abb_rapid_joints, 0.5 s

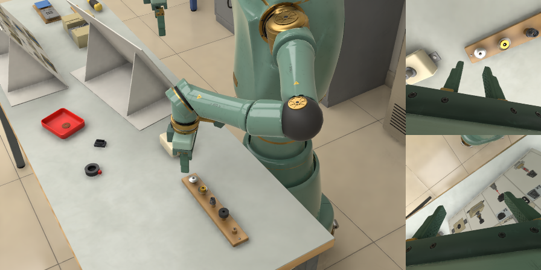R joints 121 48 -104 131 -107 100 -130, 360 -177 190, 0 0 -100, 0 100 0, 110. L joints 86 83 -90 129 109 -95 57, 357 358 73, 3 -2 -100, 30 95 -2, 37. Torso joints 314. Base. Camera 450 1377 1032, -10 -75 -65, -99 16 -3
T_ROB_R: MoveAbsJ [120.9,48.1,-103.7,131.0,-106.7,99.8,-130.5], vmax, fine, tool0;
T_ROB_R: g_MoveTo 110.0;
T_ROB_L: MoveAbsJ [85.9,83.3,-90.3,128.9,109.5,-94.8,57.3], vmax, fine, tool0;
T_ROB_L: g_MoveTo 37.0;
Set_torso [314.2];
Set_base [0.0,0.0,0.0];

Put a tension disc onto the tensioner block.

T_ROB_R: MoveAbsJ [121.0,48.1,-103.7,131.1,-106.8,99.8,-130.4], vmax, fine, tool0;
T_ROB_L: MoveAbsJ [80.6,84.4,-93.1,127.6,101.9,-88.7,58.4], vmax, fine, tool0;
Set_base [-0.1,0.0,0.0];
